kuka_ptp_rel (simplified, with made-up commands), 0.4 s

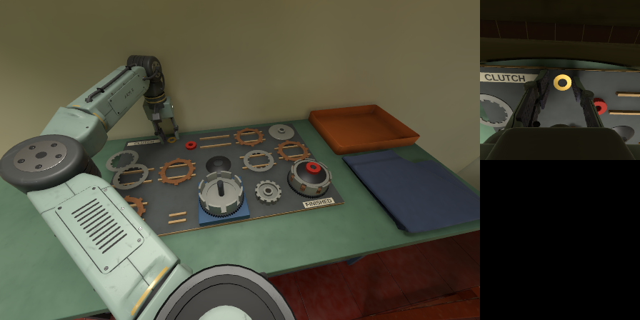R joints -49 104 90 69 -104 -95 -22, 829 150 880, 0 -1 -100, 3 -100 1, 42. Torso joints 583. Base. Camera 235 -15 1314, 69 -13 -71, -18 -98 0

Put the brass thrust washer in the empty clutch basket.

PTP_REL {A1 -2.29, A2 0.38, A3 1.24, A4 -3.07, A5 -0.34, A6 0.45, A7 6.72}
GRIP(42.6)
